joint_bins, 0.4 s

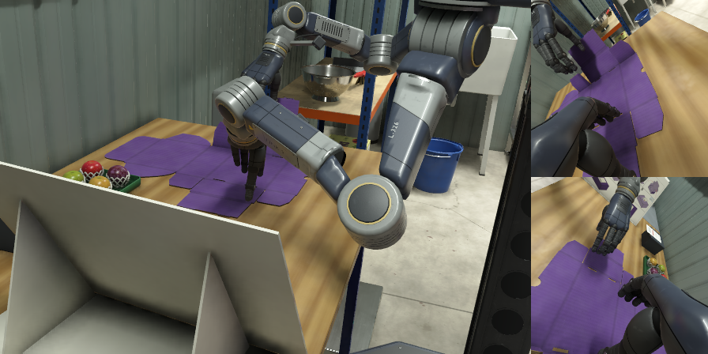R joints 38 64 -70 88 84 -76 -40, 496 -75 910, 5 -1 -100, 15 99 0, 81, tips 15 -1 124, 21 95 125, 4 95 125, -12 94 122, -28 97 106. L joints 69 42 -78 102 75 -82 -53, 415 165 832, 3 -6 -100, -24 97 -6, 95, tips 15 8 124, 21 -102 125, 4 -102 125, -13 -102 122, -27 -98 106. Torso joints 538. Base. Camera 30 1141 1280, 32 -87 -38, -93 -37 6

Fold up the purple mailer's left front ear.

124 98 106 111 105 158 110 181 128 132 129 128 126 128 128 127 128 128 127 128 128 126 129 180 121 118 122 144 107 79 255 128 130 127 128 125 127 128 125 128 128 126 128 128 125 127 127 128 128 128
